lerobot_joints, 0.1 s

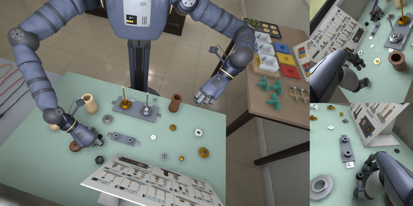R joints 72 40 -104 69 133 -34 -34, 582 -160 3, -26 31 -91, 77 64 0, 19, tips 17 23 107, 17 70 108, 6 44 74, -10 40 66, -21 39 60. L joints 33 70 -27 114 90 -68 -19, 472 298 193, 0 0 -100, -64 77 0, 27, tips 15 -26 124, 24 -68 125, 6 -68 125, -10 -41 66, -21 -39 59. Torso joints 770. Base. Camera 847 41 711, -55 8 -83, 1 100 9
{"right_j1.pos": 72.1, "right_j2.pos": 40.3, "right_j3.pos": -104.0, "right_j4.pos": 69.0, "right_j5.pos": 133.0, "right_j6.pos": -33.8, "right_j7.pos": -34.0, "right_grip.pos": 20, "right_thumb_x.pos": 16.6, "right_thumb_y.pos": 23.0, "right_thumb_z.pos": 106.8, "right_index_x.pos": 16.9, "right_index_y.pos": 69.9, "right_index_z.pos": 107.5, "right_middle_x.pos": 6.3, "right_middle_y.pos": 43.8, "right_middle_z.pos": 74.0, "right_ring_x.pos": -10.0, "right_ring_y.pos": 40.5, "right_ring_z.pos": 66.2, "right_little_x.pos": -21.2, "right_little_y.pos": 38.8, "right_little_z.pos": 59.7, "left_j1.pos": 33.4, "left_j2.pos": 70.3, "left_j3.pos": -27.2, "left_j4.pos": 113.6, "left_j5.pos": 89.5, "left_j6.pos": -68.3, "left_j7.pos": -18.9, "left_grip.pos": 29, "left_thumb_x.pos": 15.4, "left_thumb_y.pos": -25.9, "left_thumb_z.pos": 123.9, "left_index_x.pos": 23.9, "left_index_y.pos": -68.4, "left_index_z.pos": 125.2, "left_middle_x.pos": 6.2, "left_middle_y.pos": -68.2, "left_middle_z.pos": 125.2, "left_ring_x.pos": -9.8, "left_ring_y.pos": -40.6, "left_ring_z.pos": 65.8, "left_little_x.pos": -20.9, "left_little_y.pos": -38.7, "left_little_z.pos": 59.4, "t1.pos": 770.0, "forward.pos": 0.0, "left.pos": 0.0, "turn_left.pos": 0.0}

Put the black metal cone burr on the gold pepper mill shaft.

{"right_j1.pos": 71.3, "right_j2.pos": 40.0, "right_j3.pos": -103.8, "right_j4.pos": 68.9, "right_j5.pos": 132.8, "right_j6.pos": -33.2, "right_j7.pos": -34.3, "right_grip.pos": 20, "right_thumb_x.pos": 16.6, "right_thumb_y.pos": 22.9, "right_thumb_z.pos": 106.7, "right_index_x.pos": 16.9, "right_index_y.pos": 67.5, "right_index_z.pos": 107.0, "right_middle_x.pos": 6.3, "right_middle_y.pos": 43.6, "right_middle_z.pos": 73.6, "right_ring_x.pos": -10.0, "right_ring_y.pos": 40.5, "right_ring_z.pos": 65.2, "right_little_x.pos": -21.0, "right_little_y.pos": 38.7, "right_little_z.pos": 59.7, "left_j1.pos": 33.4, "left_j2.pos": 70.3, "left_j3.pos": -27.2, "left_j4.pos": 113.6, "left_j5.pos": 89.5, "left_j6.pos": -68.3, "left_j7.pos": -18.9, "left_grip.pos": 28, "left_thumb_x.pos": 15.5, "left_thumb_y.pos": -25.7, "left_thumb_z.pos": 123.9, "left_index_x.pos": 23.9, "left_index_y.pos": -68.3, "left_index_z.pos": 125.2, "left_middle_x.pos": 5.7, "left_middle_y.pos": -68.1, "left_middle_z.pos": 124.8, "left_ring_x.pos": -9.9, "left_ring_y.pos": -40.5, "left_ring_z.pos": 65.5, "left_little_x.pos": -20.6, "left_little_y.pos": -38.6, "left_little_z.pos": 59.4, "t1.pos": 770.0, "forward.pos": 0.1, "left.pos": 0.0, "turn_left.pos": 0.0}
